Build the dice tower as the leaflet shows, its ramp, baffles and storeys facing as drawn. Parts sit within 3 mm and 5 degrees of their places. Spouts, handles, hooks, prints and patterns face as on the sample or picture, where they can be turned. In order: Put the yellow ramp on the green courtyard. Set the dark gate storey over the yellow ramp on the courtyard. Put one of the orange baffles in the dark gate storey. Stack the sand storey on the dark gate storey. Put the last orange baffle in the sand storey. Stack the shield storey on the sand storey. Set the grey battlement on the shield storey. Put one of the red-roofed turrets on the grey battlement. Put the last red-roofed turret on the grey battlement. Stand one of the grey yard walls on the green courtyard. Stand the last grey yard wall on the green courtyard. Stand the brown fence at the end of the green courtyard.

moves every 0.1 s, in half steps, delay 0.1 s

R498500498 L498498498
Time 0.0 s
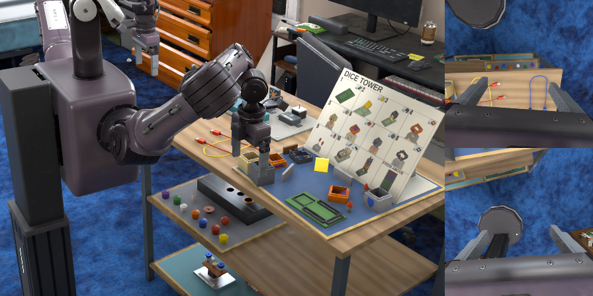C528 R520702601500600500552500414110e496620530 L440697748500600500448500585110e373618713

R498496498 L498494498
R498486498e502486504 L498486498e504486502
R500472498e502472502 L498474498e504472502
R498462498e502462502 L498462498e504462502
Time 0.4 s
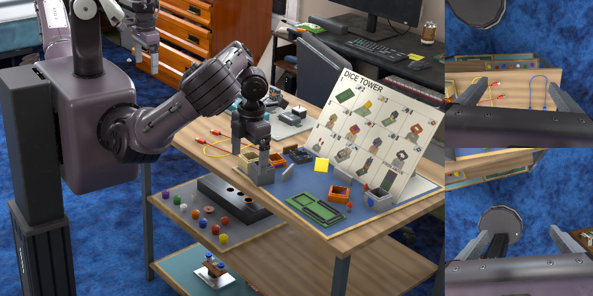C528 R520700601500600500552500414110e496619530 L440694748500600500448500585110e374617713

R498454498e500458502 L498452498e504458500
R498448498e498454504 L498446498e506454496
R498452498e498456504 L498452498e506456498
R500458498e500458504 L498458498e504460502
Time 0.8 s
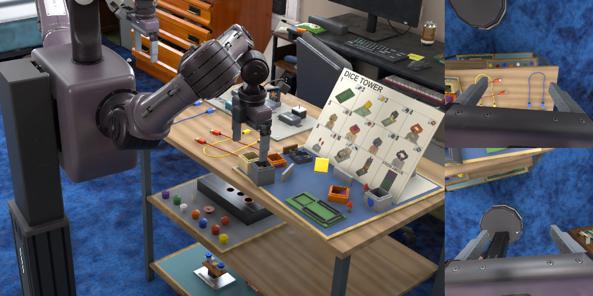C528 R520691601500600500552500414110e495610530 L440685748500600500448500585110e374607712

R500464498e504460502 L500464498e504462504
R498460498e502460502 L500460498e504458502
R498458498e502458502 L498456498e504458500
R498458498e502458504 L498458498e504458500
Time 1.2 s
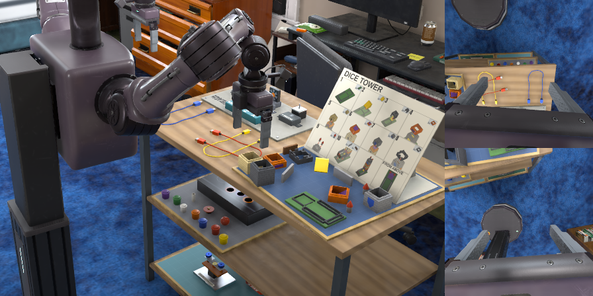C528 R520680601500600500552500414110e495601530 L440675748500600500448500585110e374598713

R498460498e502460504 L498460496e504460502
R498462498e502460502 L498462496e504462502
R498464498e502460502 L498462498e504462502
R500462498e502460502 L498460498e504460502
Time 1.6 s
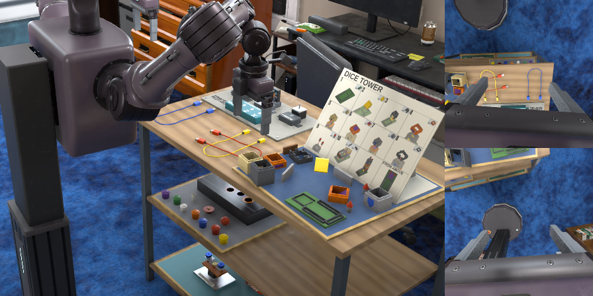C528 R520672601500600500552500414110e495592530 L440666748500600500448500585110e374590713

R500460496e502460502 L498460498e504460502
R498464496e504462502 L498464498e504462504
R498476498e506466504 L498474498e504468506
R498488498e506482504 L498488498e504482504
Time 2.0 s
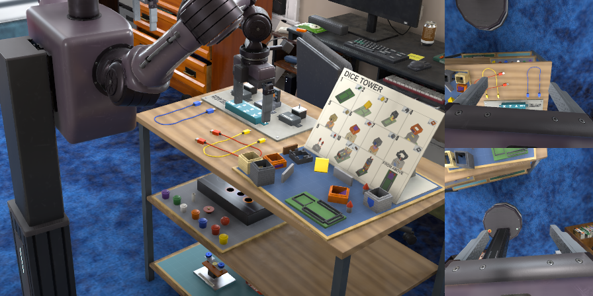C528 R521664601500600500552500414110e495583530 L440658748500600500448500585110e374581713

hold
hold
R498498498
hold
hold
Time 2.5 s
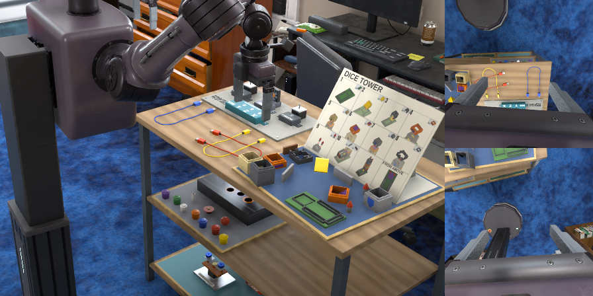C528 R521663601500600500552500414110e496581530 L440658748500600500448500585110e373579713

B500500497
B501501492
B501502485
B501503478
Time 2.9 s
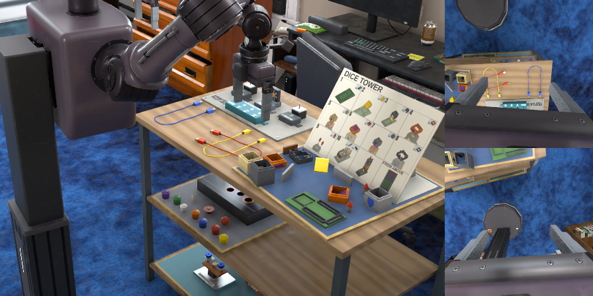C528 R520663599500600500550500414110e495581529 L442658748500600500449500586110e375579714

B502503471
B503504466
B503505460
B503505454
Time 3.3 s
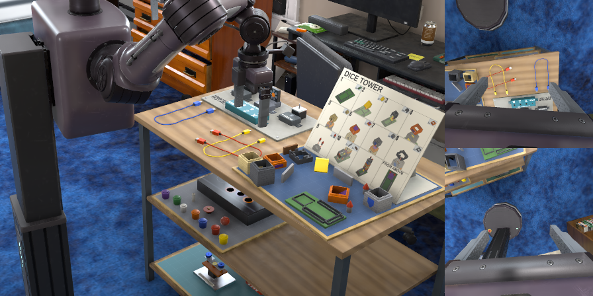C528 R519663591500600500542500409110e488581524 L456658746500600500458500591110e384579718

B504506448
B505506443
B505507438
B505507434
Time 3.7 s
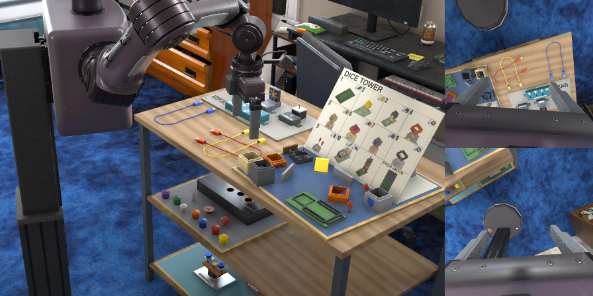C528 R515663576500600500526500403110e475581515 L479658740500600500473500596110e402579724

B505508430
B505508427
B506509424
B506509422
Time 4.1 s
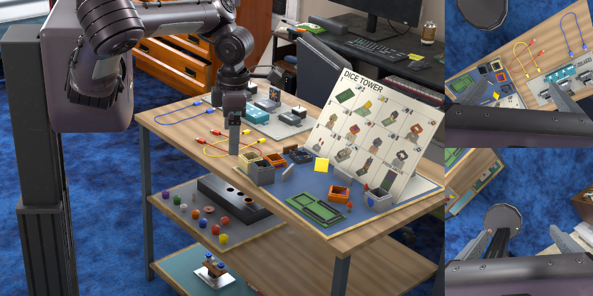C528 R508663560500600500507500400110e454581508 L504658728500600500492500600110e428579727

B506509421
B506509419
B507509418
B507509418
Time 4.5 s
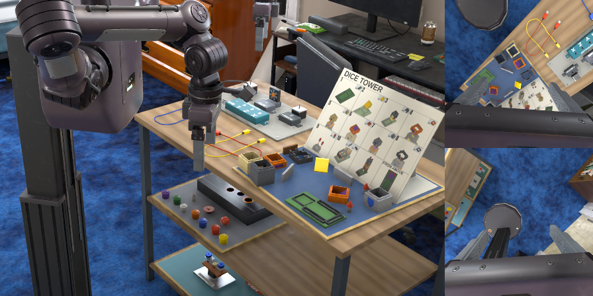C528 R492663540500600500479500402110e429581505 L534658703500600500520500598110e458579723

B506509419
B506509419
B506509421
B506509423
